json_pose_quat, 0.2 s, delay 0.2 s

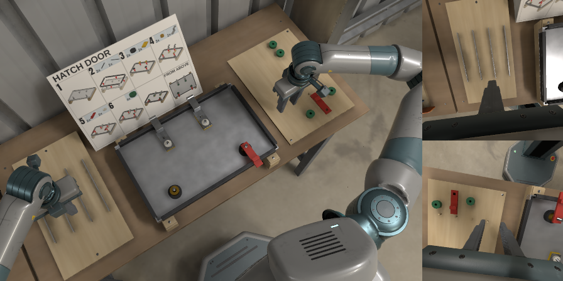R 477 -346 98, 0 0 -100, -2 100 0, 41. L 519 370 137, 0 0 -100, 0 -100 0, 0. Base. Camera 139 155 1169, 31 -20 -93, -53 -85 0
{"right": {"position": [0.477, -0.346, 0.098], "rotation": [0.002, -0.009, 1.000, 0.002], "gripper": 0.041}, "left": {"position": [0.519, 0.370, 0.137], "rotation": [0.001, 1.000, 0.000, -0.001], "gripper": 0.000}, "base": [0.000, 0.000, 0.000]}

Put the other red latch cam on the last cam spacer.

{"right": {"position": [0.447, -0.463, 0.068], "rotation": [-0.001, -0.013, 1.000, -0.002]}, "left": {"position": [0.519, 0.369, 0.137], "rotation": [0.000, 1.000, -0.001, 0.000]}}
